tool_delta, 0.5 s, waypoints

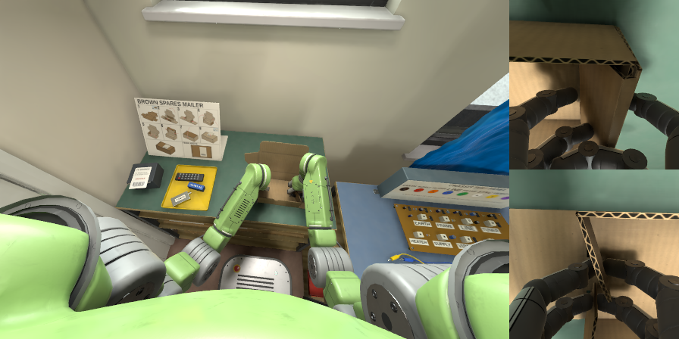R 205 740 346, 1 100 6, -100 0 9, 0, tips 18 1 144, 18 15 141, -18 7 138, -18 -8 139. L 11 723 380, 1 93 36, -99 -4 12, 32, tips 19 24 142, 18 -24 145, -18 -7 140, -18 -22 99. Base. Head 6 57. Camera 768, 0 84 54, 100 0 0

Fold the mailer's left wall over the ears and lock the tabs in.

R499501502500501500500t500509495i500488494m500490495r500511495 L509499522484502500488t500496500i500500500m500507496r500501499 B500500499 E495500
